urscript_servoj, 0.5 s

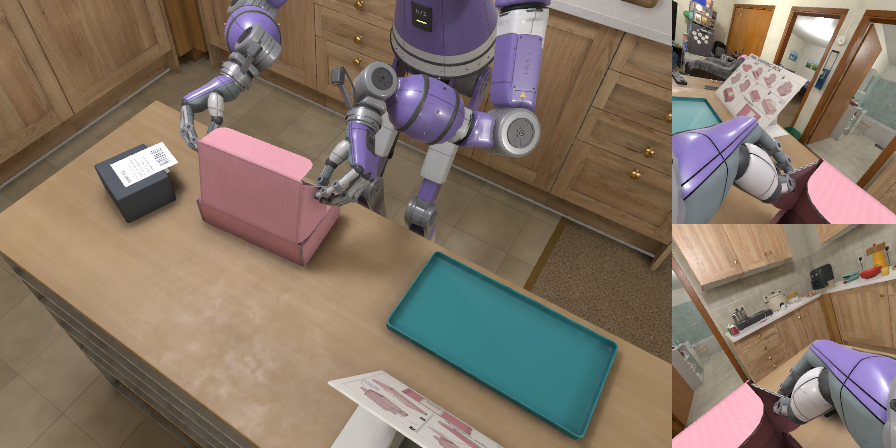R joints 53 36 -40 113 -2 -68 120, 606 -143 162, 67 50 -55, 63 -77 6, 0, tips 15 41 124, 19 53 125, 4 53 125, -13 53 122. L joints 53 25 -47 116 -19 -91 127, 574 109 162, 77 -32 -55, -42 -90 -6, 0, tips 16 -39 124, 23 -51 124, 4 -52 125, -12 -52 121. Torso joints 473. Base. Camera 1065 487 864, -50 -36 -79, -58 82 0
servoj([0.9199, 0.6303, -0.7052, 1.9764, -0.0345, -1.1905, 2.0879]) # right
rq_move(255) # right
set_thumb([0.015, 0.041, 0.124]) # right
set_index([0.019, 0.053, 0.125]) # right
set_middle([0.004, 0.053, 0.125]) # right
set_ring([-0.013, 0.053, 0.122]) # right
servoj([0.9202, 0.4283, -0.8144, 2.0331, -0.3332, -1.5819, 2.2130]) # left
rq_move(255) # left
set_thumb([0.016, -0.039, 0.124]) # left
set_index([0.023, -0.051, 0.124]) # left
set_middle([0.004, -0.052, 0.125]) # left
set_ring([-0.012, -0.052, 0.121]) # left
set_torso([0.473])
set_base([0.000, 0.000, 0.0000])

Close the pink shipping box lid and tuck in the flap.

servoj([0.9011, 0.6036, -0.6906, 1.9784, -0.0511, -1.2135, 2.1272]) # right
set_thumb([0.017, 0.067, 0.112]) # right
set_index([0.020, 0.038, 0.118]) # right
set_middle([0.005, 0.047, 0.123]) # right
set_ring([-0.012, 0.048, 0.120]) # right
servoj([0.9089, 0.4016, -0.7993, 2.0285, -0.3384, -1.5946, 2.2455]) # left
rq_move(253) # left
set_thumb([0.017, -0.065, 0.112]) # left
set_index([0.020, -0.042, 0.119]) # left
set_middle([0.005, -0.043, 0.120]) # left
set_ring([-0.012, -0.049, 0.119]) # left
set_base([0.000, 0.000, -0.0001])
